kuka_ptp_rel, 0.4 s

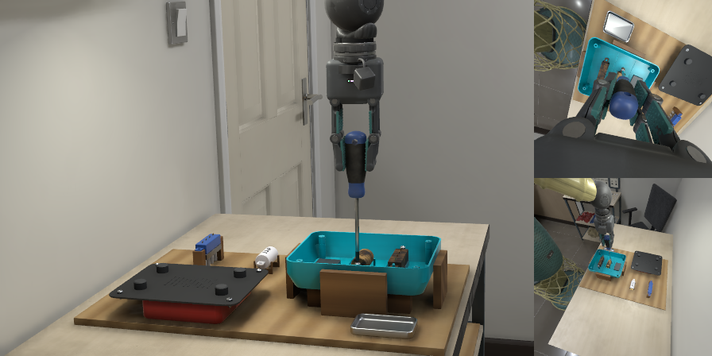R joints 160 0 36 107 -14 -57 129, 598 71 1095, 1 0 -100, 100 5 1, 31. Torso joints 526. Base. Camera 394 1362 1339, 25 -95 -20, -97 -25 -4

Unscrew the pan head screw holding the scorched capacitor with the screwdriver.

PTP_REL {A1 -1.40, A2 0.93, A3 1.11, A4 0.23, A5 -2.28, A6 0.18, A7 -5.26}
GRIP(0.0)
